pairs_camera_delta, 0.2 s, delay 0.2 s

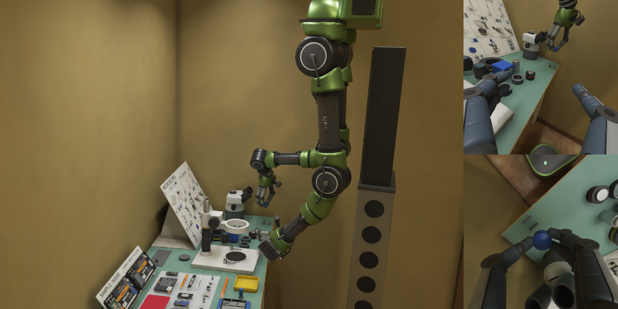R 156 227 2051, -7 97 25, -69 13 -71, 19, tips 0 -18 144, 12 18 146, -12 18 147. L 160 303 1761, -21 -7 98, 97 -14 20, 102, tips 0 60 145, 12 -59 147, -12 -59 146. Base. Camera 1591, 3 -97 -23

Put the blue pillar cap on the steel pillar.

R: position x=-68 y=-39 z=-109 rotation rx=+0.2 ry=-29.6 rz=-6.5 grip=-15 thumb thumb_x=+0 thumb_y=+33 thumb_z=-19 index index_x=+0 index_y=-29 index_z=-14 middle middle_x=+0 middle_y=-30 middle_z=-15 | L: position x=-1 y=+0 z=+1 rotation rx=-0.1 ry=+0.0 rz=+0.0 grip=+1 thumb thumb_x=+0 thumb_y=+0 thumb_z=+0 index index_x=+0 index_y=+0 index_z=+0 middle middle_x=+0 middle_y=+0 middle_z=+0 | base forward=+0 left=+0 turn_left=+0.0
